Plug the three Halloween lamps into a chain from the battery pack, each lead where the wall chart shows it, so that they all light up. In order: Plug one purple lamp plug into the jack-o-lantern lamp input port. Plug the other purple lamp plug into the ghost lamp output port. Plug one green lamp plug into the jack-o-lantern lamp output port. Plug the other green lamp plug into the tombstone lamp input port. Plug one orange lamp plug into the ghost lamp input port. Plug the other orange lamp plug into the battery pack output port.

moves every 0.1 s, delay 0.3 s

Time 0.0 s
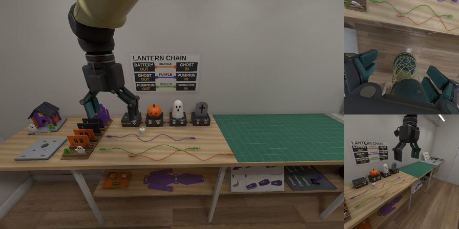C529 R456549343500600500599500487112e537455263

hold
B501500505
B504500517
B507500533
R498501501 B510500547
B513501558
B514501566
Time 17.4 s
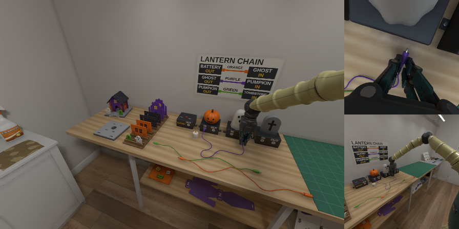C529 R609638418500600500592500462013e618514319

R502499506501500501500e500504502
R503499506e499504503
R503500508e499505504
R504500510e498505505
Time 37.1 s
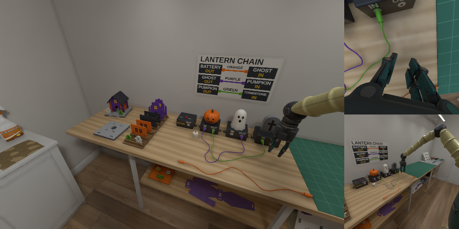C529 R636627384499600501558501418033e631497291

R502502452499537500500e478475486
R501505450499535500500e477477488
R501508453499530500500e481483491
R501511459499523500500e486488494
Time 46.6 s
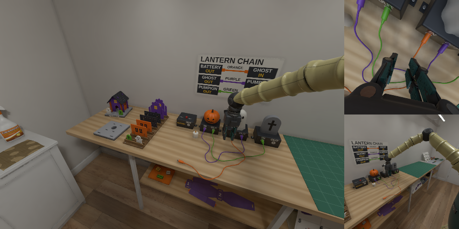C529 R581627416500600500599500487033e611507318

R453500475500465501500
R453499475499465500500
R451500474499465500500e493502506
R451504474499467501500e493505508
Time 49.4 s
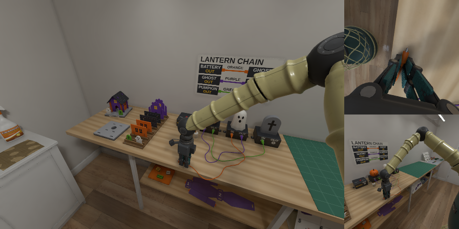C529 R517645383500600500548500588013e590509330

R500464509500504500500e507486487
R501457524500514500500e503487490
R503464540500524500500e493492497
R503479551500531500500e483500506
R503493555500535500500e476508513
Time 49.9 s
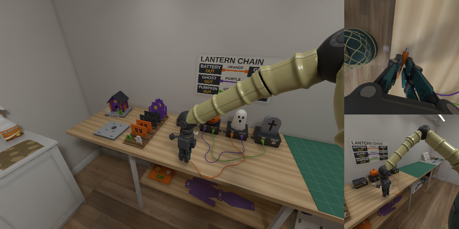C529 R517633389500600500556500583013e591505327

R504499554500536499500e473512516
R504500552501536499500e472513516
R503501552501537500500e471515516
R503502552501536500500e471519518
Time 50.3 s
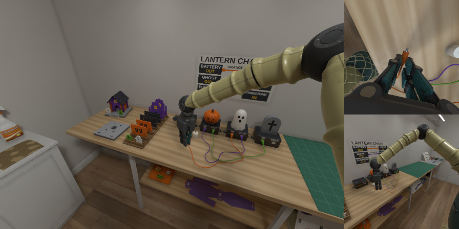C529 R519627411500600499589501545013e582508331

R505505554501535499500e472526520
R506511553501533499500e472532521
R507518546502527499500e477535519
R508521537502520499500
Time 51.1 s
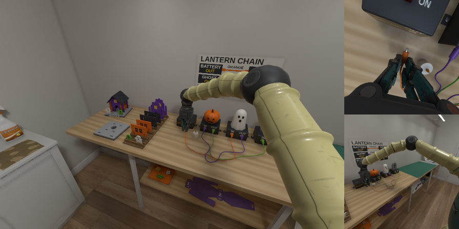C529 R525635450500600499593500463013e563531347

hold
hold
hold
R502499505500501500500
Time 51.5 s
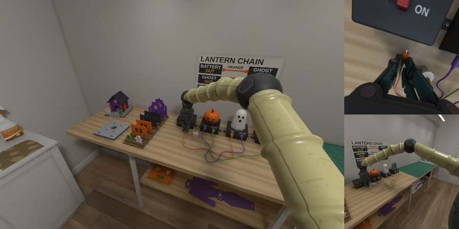C529 R526638453500600500593500462013e562534348

R503499509
R503500508
R502500507
R502499506
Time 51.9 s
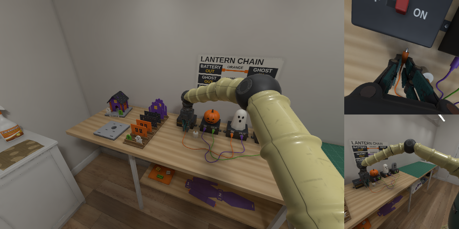C529 R526637455500600500592500461013e562536349

R502500506
R504500509
R505500511
hold
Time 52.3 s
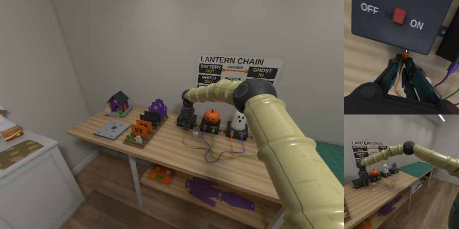C529 R527637457500600499592500461013e561539350

hold
R501500502
R500500500
R500500499
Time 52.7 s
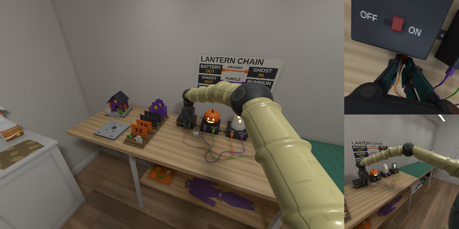C529 R528637459500600498592500461013e560542351

hold
hold
R500500499500500500510
R500500499500500500508
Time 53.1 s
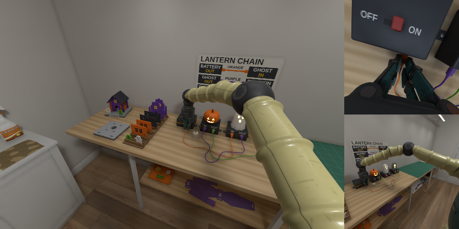C529 R528637459500600500592500462013e561540351

hold
hold
hold
hold
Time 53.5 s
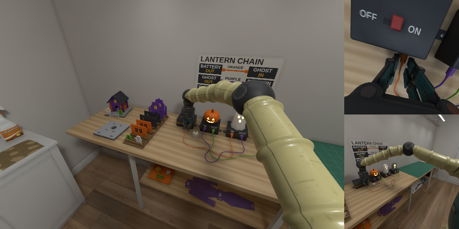C529 R528637458500600500592500462021e561540351

R497483494
R494466486
R490455475e508455482
R486456467500500500540e509451478
R486459466500500500540e507453477
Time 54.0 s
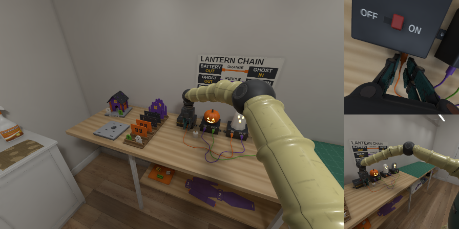C529 R527635457500600499592500462021e561538349

R487463467499500500540
R489468472499500500540
R491475478499500500540
R495486488499500500537
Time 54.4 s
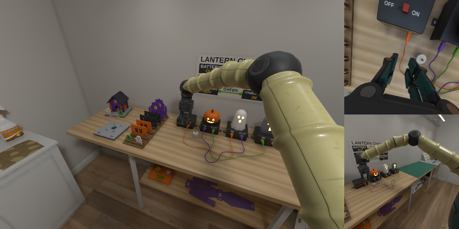C529 R521615443500600501592500462052e564513338

hold
hold
hold
hold
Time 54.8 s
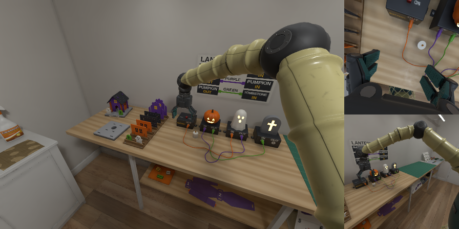C529 R518606435500600501592500462112e564506334

hold
hold
hold
hold
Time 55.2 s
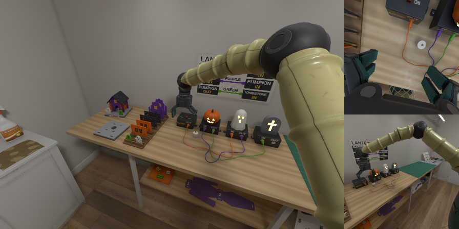C529 R518606436500600500592500462112e564506334

hold
hold
hold
hold
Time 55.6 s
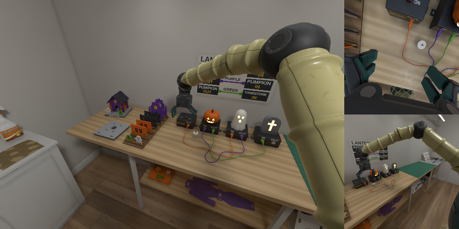C529 R518606436500600500592500462112e564506334

hold
hold
hold
hold
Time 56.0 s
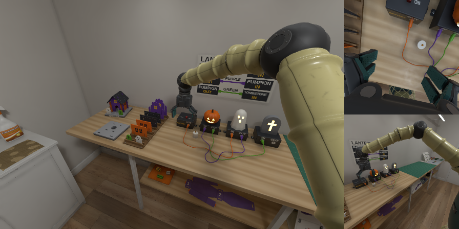C529 R518606436500600500592500462112e564506334

done
